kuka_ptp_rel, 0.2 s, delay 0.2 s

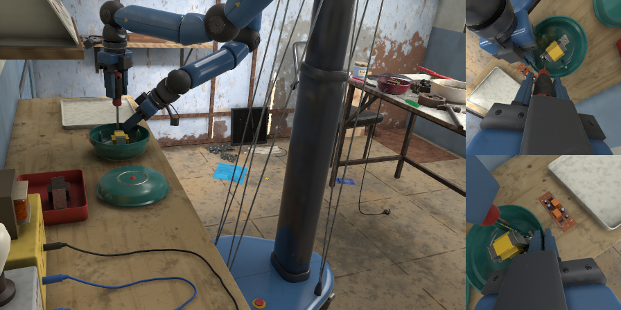R joints -25 -9 85 -44 -51 72, 479 -159 859, 66 -28 -70, -43 -90 -3, 10. L joints -38 35 60 0 -95 167, 515 -129 978, -1 0 -100, 78 62 0, 40. Torso joints 828. Base. Camera 665 1119 1350, -37 -83 -41, -93 37 8

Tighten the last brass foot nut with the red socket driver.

R: GRIP(0.0)
L: GRIP(0.3)
